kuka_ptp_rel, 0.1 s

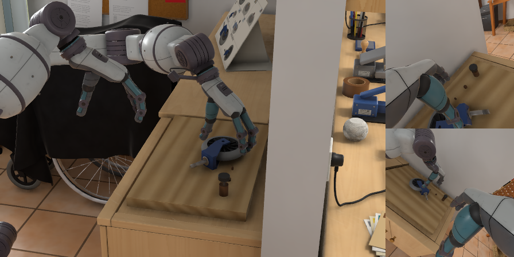R joints 138 62 -66 121 -99 98 -123, 647 -250 260, 0 0 -100, 100 0 0, 119, tips 21 -14 152, 30 130 154, 6 130 155. L joints 127 16 -75 74 69 -73 29, 919 -103 116, -1 -1 -100, -88 47 1, 109, tips 21 9 153, 30 -120 155, 6 -121 154. Torso joints 283. Camera 984 -1633 916, -9 89 -45, 100 10 0

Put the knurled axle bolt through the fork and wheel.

R: PTP_REL {A1 -0.06, A2 0.03, A3 -0.02, A4 0.02, A5 -0.03, A6 -0.05, A7 -0.01}
L: PTP_REL {A1 0.89, A2 -2.98, A3 -0.79, A4 -2.25, A5 -1.49, A6 -1.15, A7 4.00}
L: GRIP(91.5)
L: SET_thumb({thumb_x 0.0, thumb_y -1.6, thumb_z 0.3})
L: SET_index({index_x 0.0, index_y 3.7, index_z 0.0})
L: SET_middle({middle_x 0.1, middle_y 3.6, middle_z 0.2})
